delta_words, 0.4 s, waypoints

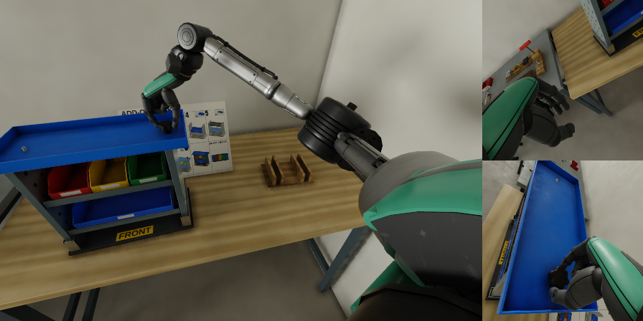R -195 277 493, 0 100 -1, -100 1 10, 20, tips 15 22 125, 15 70 126, 7 44 74, -10 40 66, -21 39 59. L -580 333 -1, 1 100 -4, 36 -4 -93, 22, tips 15 -28 125, 22 -65 125, 4 -65 125, -13 -65 121, -28 -67 109. Base. Head -34 38. Camera 634, 1 63 78, 100 -1 0

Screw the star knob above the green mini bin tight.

R close 19t505544480i507458479m500500495r500500495l501500496 L right 0 close 1m500500500l500501500 B500500500
